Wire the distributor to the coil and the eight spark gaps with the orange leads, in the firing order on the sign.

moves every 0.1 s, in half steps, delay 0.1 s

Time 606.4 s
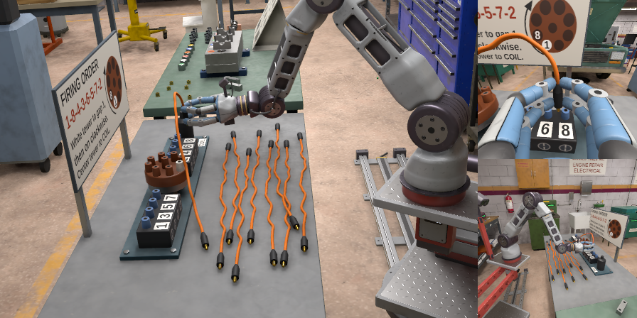C525 R453653656400505501501497600004t519491646i518511646m482514646r482488646e557568631

R463512485
R478508497
R491504499
hold
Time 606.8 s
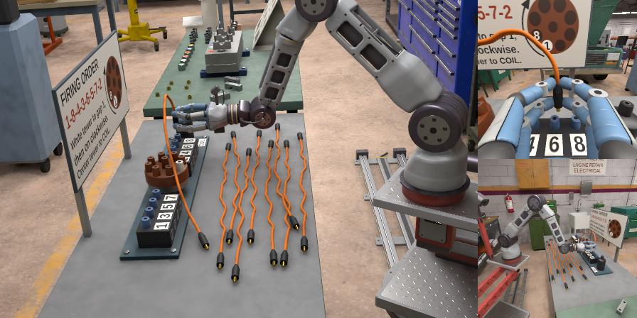C525 R447655652400502504504499600004t519491646i518511646m482514646r482488646e551572628

hold
R500498500
hold
hold
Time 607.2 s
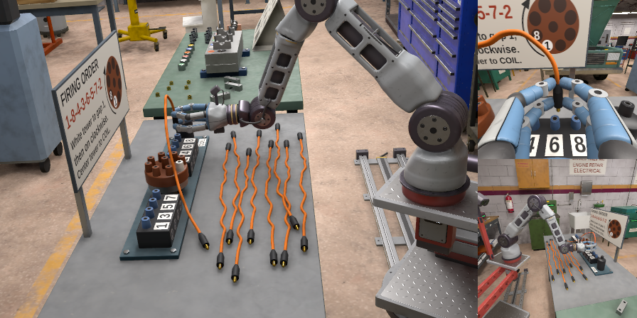C525 R447655652400502504504499600004t519491646i518511646m482514646r482488646e551572628

hold
hold
R494512496498498501500
R487524492497498499500
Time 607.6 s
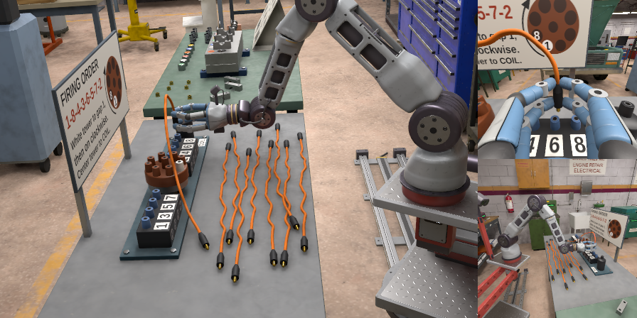C525 R447655652400502504504499600004t519491646i518511646m482514646r482488646e551572628

R484528490
R489524493
R495522497
R500518500
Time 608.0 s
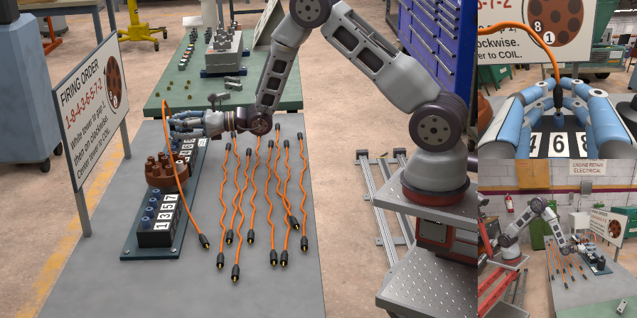C525 R444660651400502503503500600004t519491646i518511646m482514646r482488646e547575628

R500516500
R500516500
hold
hold
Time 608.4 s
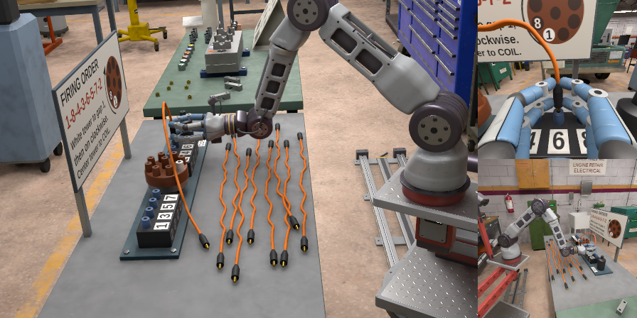C525 R444662651400501503503500600004t519491646i518511646m482514646r482488646e546578629

R498506501
R498498501
R500486500
R500476500
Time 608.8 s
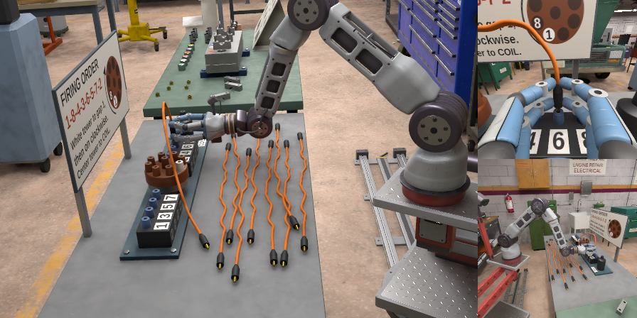C525 R444662651400502503503500600004t519491646i518511646m482514646r482488646e546577629

R500474500
R500480500
R500488500
hold
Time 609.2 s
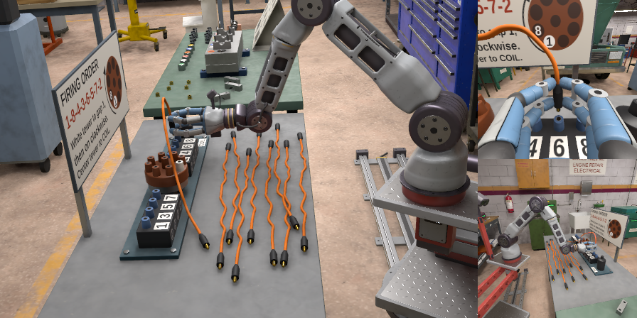C525 R444657651400502503503500600004t519491646i518511646m482514646r482488646e548574627

hold
R500506500
R501514497500502500500
R501516497
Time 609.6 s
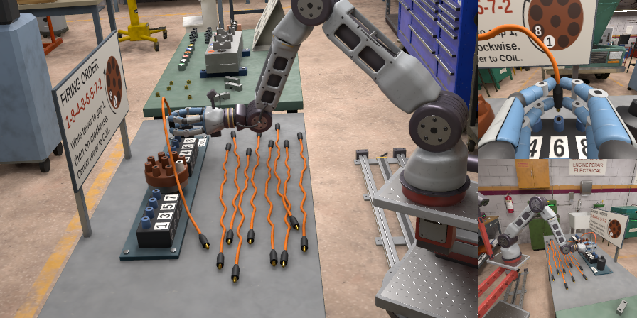C525 R444658651400502503503500600004t519491646i518511646m482514646r482488646e548574627

R502514499
R500514500
R500514500
R500516500
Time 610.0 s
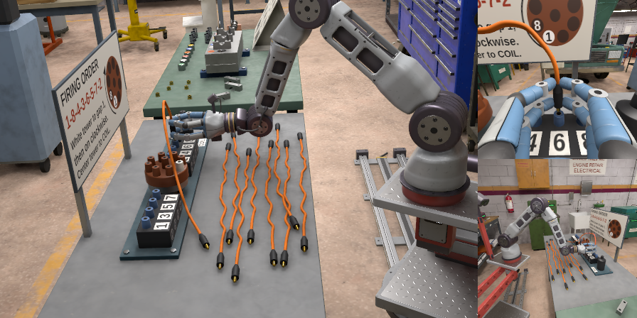C525 R444661650400502504504500600004t519491646i518511646m482514646r482488646e547576628

R500514500
R500510500
hold
hold
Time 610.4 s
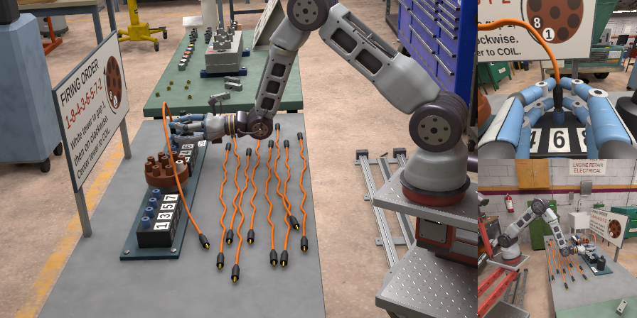C525 R445662651400502504504500600004t519491646i518511646m482514646r482488646e545577628

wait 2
R499508498
hold
R500510500
R500510500
hold
R499504498
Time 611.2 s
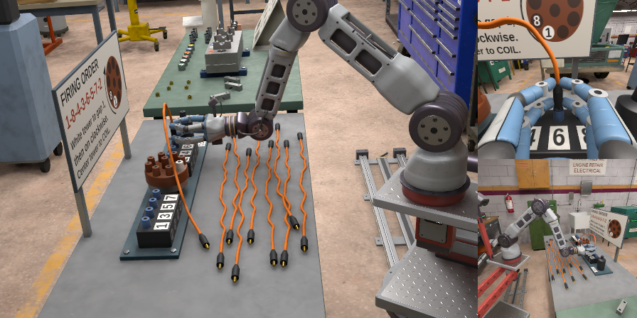C525 R445663651400502504504500600004t519491646i518511646m482514646r482488646e545578629

hold
R499506498
R502510499
R502518499
R502526499
